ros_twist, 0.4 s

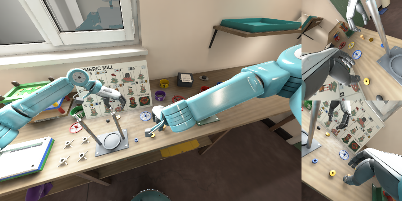R 422 -33 113, -1 0 -100, 97 26 -1, 38, tips 15 21 124, 23 73 126, 6 73 125. L 526 186 112, 0 0 -100, -26 97 0, 38, tips 15 -20 124, 24 -73 125, 7 -73 126. Base. Head 0 45. Camera 166 0 525, 71 0 -71, 0 -100 0

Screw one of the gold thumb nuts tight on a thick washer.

right_twist: {linear: {x: -0.004, y: 0.050, z: -0.108}, angular: {x: 0.01, y: -0.02, z: 0.00}}
right_gripper: {position: 0.038}
right_thumb: {thumb_x: 0.000, thumb_y: 0.000, thumb_z: 0.000}
right_index: {index_x: 0.000, index_y: 0.000, index_z: 0.000}
right_middle: {middle_x: 0.000, middle_y: 0.000, middle_z: 0.000}
left_twist: {linear: {x: 0.017, y: 0.033, z: -0.110}, angular: {x: 0.00, y: 0.00, z: 0.00}}
left_gripper: {position: 0.038}
left_thumb: {thumb_x: 0.000, thumb_y: 0.000, thumb_z: 0.000}
left_index: {index_x: 0.000, index_y: 0.000, index_z: 0.000}
left_middle: {middle_x: 0.000, middle_y: 0.000, middle_z: 0.000}
cmd_vel: {linear: {x: 0.000, y: 0.000}, angular: {z: 0.000}}
head: {pan: 0.00, tilt: 0.00}
